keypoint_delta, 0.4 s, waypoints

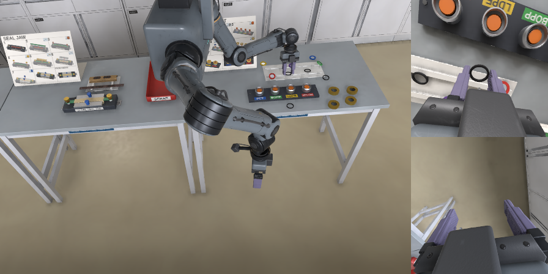R 131 1031 663, 0 100 0, -14 0 -99, 94. L 397 1195 1447, 2 98 -22, -99 -1 -14, 38. Base. Camera 1265, -5 77 64, 100 6 0

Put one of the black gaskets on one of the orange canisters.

R500500500500500500500500500 L445496415502504532491504530 B500500500
